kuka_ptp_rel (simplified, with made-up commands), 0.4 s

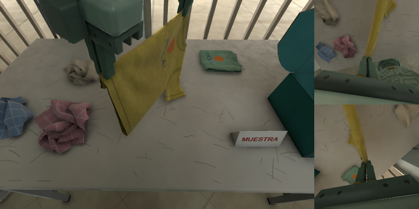R joints 135 6 -113 46 -88 107 -145, 661 -72 255, 11 13 -99, 53 83 16, 4. L joints 143 25 -91 113 162 -121 96, 409 86 255, 10 14 -99, -53 -83 -17, 4. Torso joints 187. Base. Head 0 52. Camera 212 0 411, 62 0 -79, 0 -100 0

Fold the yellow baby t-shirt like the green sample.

R: PTP_REL {A1 2.35, A2 6.23, A3 2.30, A4 7.52, A5 -0.51, A6 -5.86, A7 15.19}
R: GRIP(6.0)
L: PTP_REL {A1 -1.14, A2 2.63, A3 1.11, A4 -4.50, A5 -1.64, A6 -8.69, A7 -12.00}
L: GRIP(0.0)
